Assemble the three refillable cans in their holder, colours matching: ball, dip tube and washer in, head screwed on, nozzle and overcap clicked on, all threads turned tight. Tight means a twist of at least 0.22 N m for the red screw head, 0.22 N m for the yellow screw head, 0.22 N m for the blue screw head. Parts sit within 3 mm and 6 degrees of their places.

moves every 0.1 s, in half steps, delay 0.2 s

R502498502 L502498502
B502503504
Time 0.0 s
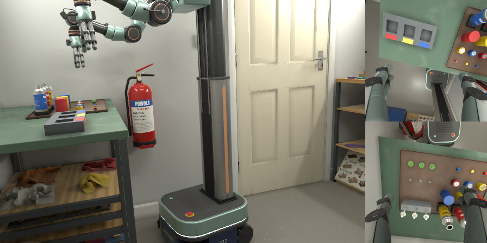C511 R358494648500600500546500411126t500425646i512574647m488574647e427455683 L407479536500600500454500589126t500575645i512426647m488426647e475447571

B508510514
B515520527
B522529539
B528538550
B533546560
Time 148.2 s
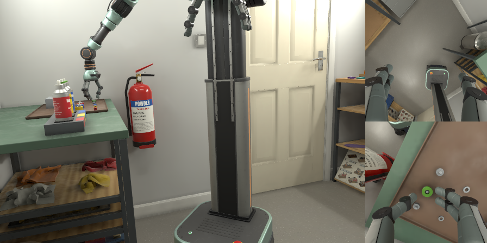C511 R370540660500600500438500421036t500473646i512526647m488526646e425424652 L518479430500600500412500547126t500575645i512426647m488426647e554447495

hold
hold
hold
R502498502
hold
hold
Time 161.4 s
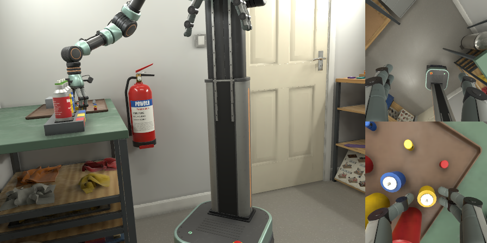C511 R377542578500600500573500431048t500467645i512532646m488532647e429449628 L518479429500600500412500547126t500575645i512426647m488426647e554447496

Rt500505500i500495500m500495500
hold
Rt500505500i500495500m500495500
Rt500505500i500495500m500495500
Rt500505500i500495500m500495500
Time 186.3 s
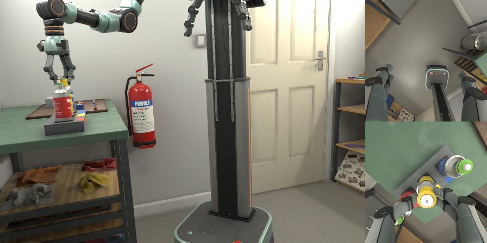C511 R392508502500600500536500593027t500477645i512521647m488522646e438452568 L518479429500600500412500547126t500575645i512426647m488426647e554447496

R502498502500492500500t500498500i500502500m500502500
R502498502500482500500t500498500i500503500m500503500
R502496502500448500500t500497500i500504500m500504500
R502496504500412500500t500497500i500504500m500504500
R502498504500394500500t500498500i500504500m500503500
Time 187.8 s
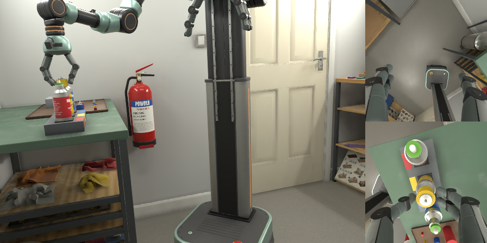C511 R392508503500600499405500470040t500471645i512528647m488528647e438453569 L518479429500600500412500547126t500575645i512426647m488426647e554447496

R500498502500390500500
R500498502500390500500
R500498502500390500500
R502498502500388502500
R502498500500392502500
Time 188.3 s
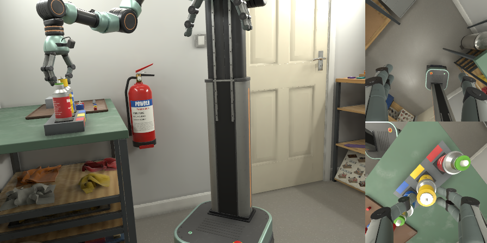C511 R392508503500600500478500403040t500471645i512528647m488528647e437452569 L518479429500600500412500547126t500575645i512426647m488426647e554447496

R502496500500392500500
R500496500500390500500
R500498502500390500500
R502498502500392500500
R502498500500392500500
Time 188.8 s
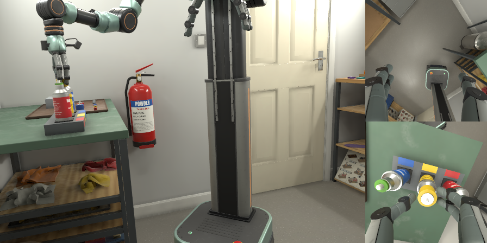C511 R391508503500600499578500437040t500471645i512528647m488528647e437452569 L518479429500600500412500547126t500575645i512426647m488426647e554447496

R502496500500388500500
R502496500500392502500
R504498502500388502500
R504498502500392500500
R502498502500398500500
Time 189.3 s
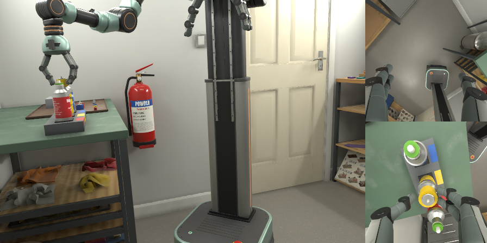C511 R392508502500600500597501525040t500471645i512528647m488528647e438452568 L518479429500600500412500547126t500575645i512426647m488426647e554447496

R502498502500436500500
R502498502500476500500
hold
hold
Rt500504500i500495500m500496500
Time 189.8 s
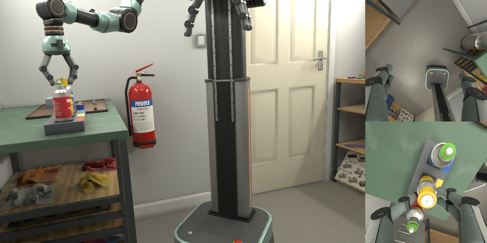C511 R392508502500600500574500568040t500471645i512528647m488528647e438452568 L518479429500600500412500547126t500575645i512426647m488426647e554447496

Rt500505500i500494500m500495500
Rm500495500
Rt500505500i500494500m500495500
Rt500505500i500494500m500495500
Rt500505499i500496499m500496499
Rt500516494i500488495m500488496
Rt500526488i500480492m500480492
R502498502500506500500t500529486i500478491m500478491
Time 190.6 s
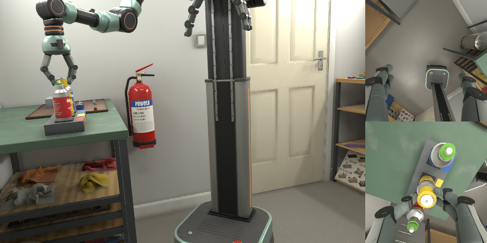C511 R392508502500600500574500568027t500478645i512521647m488522647e438452568 L518479429500600500412500547126t500575645i512426647m488426647e554447496

R502496502500542500500i500477491m500477491
R502496502500582500500
R500496502500600500500
R500496502500604502500
R500496504500602502500
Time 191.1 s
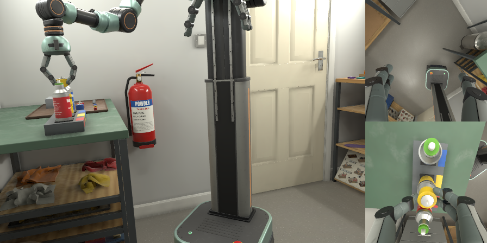C511 R392508502500600500599500514025t500479645i512521646m488522646e437452568 L518479429500600500412500547126t500575645i512426647m488426647e554447496

R502496504498602500500
R500496504498604500500
R500496504500604500500
R502498504500606500500
R502498504500604500500
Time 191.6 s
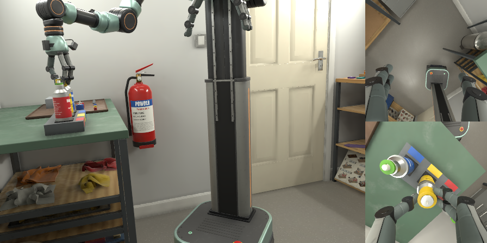C511 R391508503500600499575499434025t500479645i512521646m488522646e437452569 L518479429500600500412500547126t500575645i512426647m488426647e554447496

R502498504500602500500
R504496504500602500500
R504496502500606500500
R502498502500598500500
R502498502500562500500
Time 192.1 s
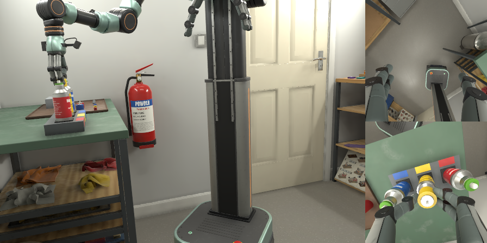C511 R392508503500600499488499401025t500479645i512521646m488522646e438452569 L518480429500600500412500547126t500575645i512426647m488426647e554447496

R502496502500524500500
hold
hold
Rt500522491i500483494m500481494
Rt500508497i500494498m500493498
R500494504t500499500i500501500m500501500
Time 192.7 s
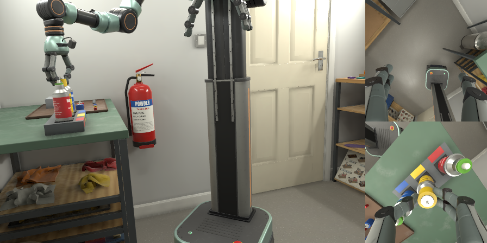C511 R392508503500600499462499407026t500478645i512521646m488522647e438452569 L518480429500600500412500547126t500575645i512426647m488426647e554447496

R500488504t500498500i500502500m500502500
R502466502t500497500i500503500m500503500
R502444504500500500500t500497500i500504500m500503500
R499444516500490500500t500491500i500509500m500507500
R496456530498478500500t500493500
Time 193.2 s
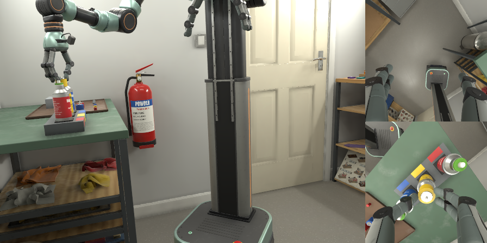C511 R392500504500600499462499407035t500474645i512525647m488527647e437452569 L518479429500600500412500547126t500575645i512426647m488426647e554447496

R489474559498470500500
R483490582498466500500
R478504598500464500500
R478512602500464500500
R478518602500466500500
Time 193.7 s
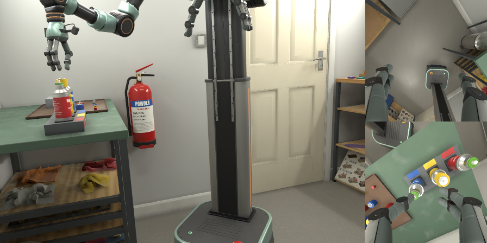C511 R388496520500600498488498401047t500468645i512532647m488532647e430454587 L518479429500600500412500547126t500575645i512426647m488426647e554447496

R478522602502466500500
R478528598502468500500
R480532598502468500500
R480534600502468500500
R480534598502468500500
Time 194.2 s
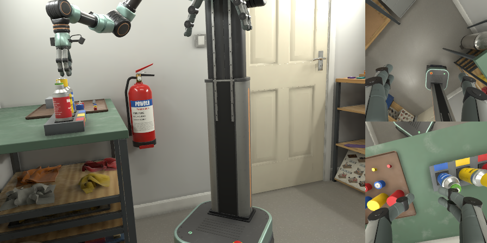C511 R381504550500600499523499403047t500468645i512532647m488532647e422447616 L518479429500600500412500547126t500575645i512426647m488426647e554447496

R480534596502470498500
R480534596502470500500
R480536596500468500500
R482536594500468500500
R482540594502468500500
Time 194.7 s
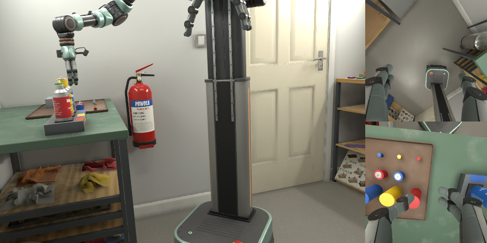C511 R376514573501600500548500412047t500468645i512532647m488532647e417430637 L518479430500600500412500547126t500575645i512426647m488426647e554447496

R483544590500468500500
R490550573498470502500
R494550551498474502500
R500542526498484502500
R503528508
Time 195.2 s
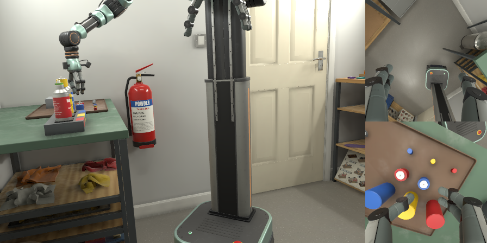C511 R372527594500600500571500429047t500468645i512532647m488532647e418426643 L518479430500600500412500547126t500575645i512426647m488426647e554447495

R504514500500498500500
hold
hold
R502496500
R502500500
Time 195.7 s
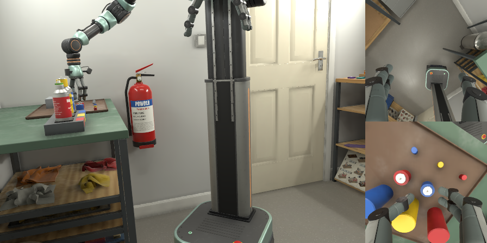C511 R372531595500600499573499432047t500468645i512532647m488532647e421430642 L518479429500600500412500547126t500575645i512426647m488426647e554447495

R502520500
R504540502
R504546500
R504538500
R504520500
hold
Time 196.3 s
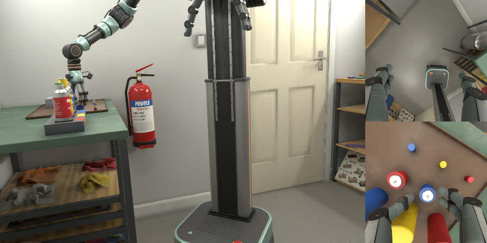C511 R372541595500600499573499431047t500468645i512532647m488532647e425440637 L518479429500600500412500547126t500575645i512426647m488426647e554447495

R502498502
hold
Rt500503501i500496500m500495500
Rt500504501i500495500m500494500
Rt500505500i500495500
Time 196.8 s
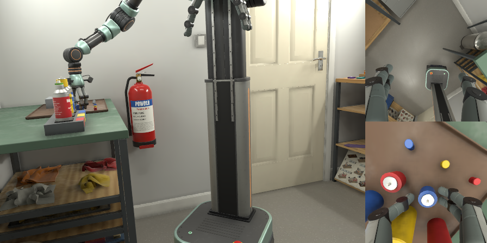C511 R372542595500600499573500432047t500468645i512532647m488532647e425441636 L518479430500600500412500547126t500575645i512426647m488426647e554447495

Rt500506500i500495500m500494500
Rt500506500i500495500m500494500
Rt500505500i500495500m500494500
Rt500505500i500495500m500494500
Rt500502499i500499499m500498499
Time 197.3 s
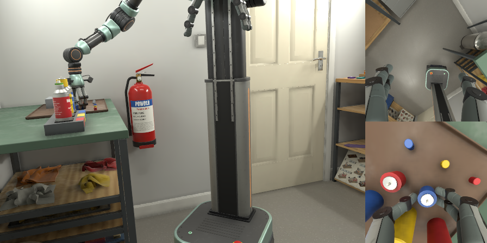C511 R372542595500600499573500432031t500475646i512524647m488523647e425441636 L518479429500600500412500547126t500575645i512426647m488426647e554447495

Rt500509497i500495498m500493498
Rt500516494i500489497m500488496
R502494502t500521492i500485495m500484494
R502476502
R504454498500498502500i500485495m500484494
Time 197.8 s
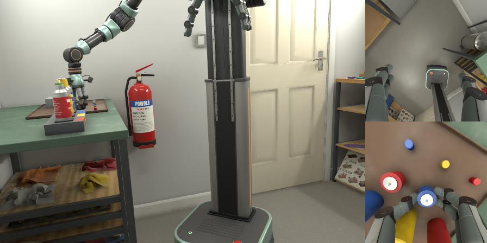C511 R372541595500600499573500431027t500478645i512523646m488522647e425441637 L518479429500600500412500547126t500575645i512426647m488426647e554447495

R507440485502486500500
R509436467502472500500
R512438445502464500500
R516442430502462498500
R517444418500462498500
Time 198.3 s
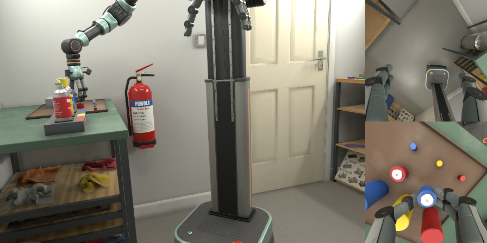C511 R373527588500600501584501445027t500478645i512522646m488521647e420432640 L518479430500600500412500547126t500575645i512426647m488426647e554447495

R519446414500462500500
R521448412500462500500
R521448410498462500500
R521448408498462500500
R521448410500462500500
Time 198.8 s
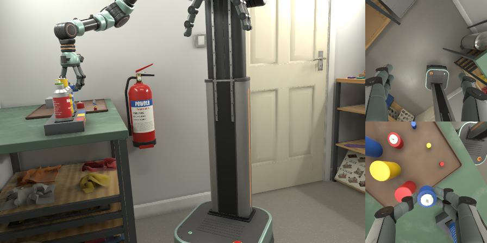C511 R377515567500600501597500475027t500478645i512522646m488521647e420439630 L518479429500600500412500547126t500575645i512426647m488426647e554447496

R523448408500462500500
R523450408498462500500
R523452410498462500500
R521456416500464500500
R520466420500464500500
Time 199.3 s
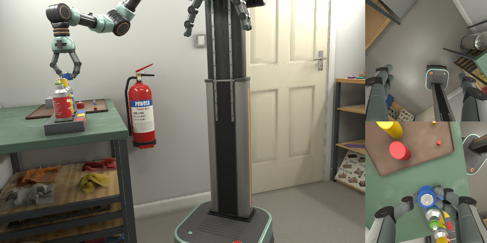C511 R382500540500600500599500514027t500478645i512522646m488521647e424450608 L518479429500600500412500547126t500575645i512426647m488426647e554447496

R519480432500464502500
R514498455500468502500
R508514475500474500500
R503526492
R502526500498496500500
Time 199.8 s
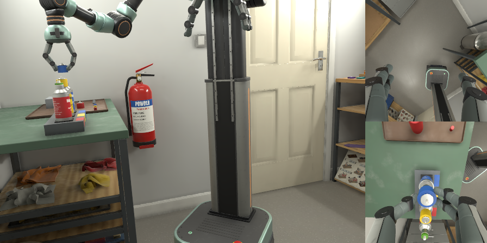C511 R385498524500600500590500543027t500478645i512522646m488521647e429454589 L518480429500600500412500547126t500575645i512426647m488426647e554447496

R502516504
R502504502
hold
hold
R504504500
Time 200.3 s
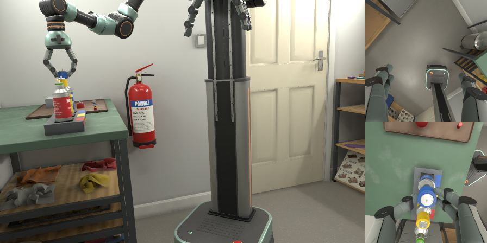C511 R385502523500600499589500545027t500478645i512522646m488521647e430454589 L518479430500600500412500547126t500575645i512426647m488426647e554447496

R504510500
R504518502
R502522502
R502516502
hold
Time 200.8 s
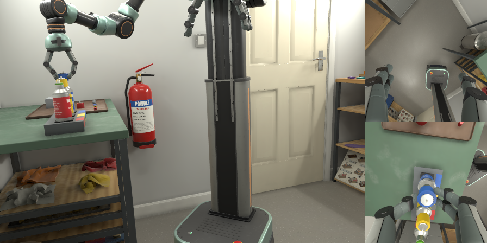C511 R386504523500600499589500545027t500478645i512522646m488521647e431455589 L518479429500600500412500547126t500575645i512426647m488426647e554447496

hold
R502498502500544502500
R500498502500588502500
R500498502500602500500
R500498504500606500500
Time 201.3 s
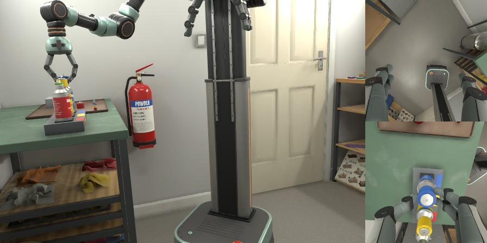C511 R386506523499600500597501524027t500478645i512522646m488521646e432455588 L518479429500600500412500547126t500575645i512426647m488426647e554447496

R500498504500604500500
R500498504500604500500
R500498504500606500500
R502498504500606502500
R502498504500608502500
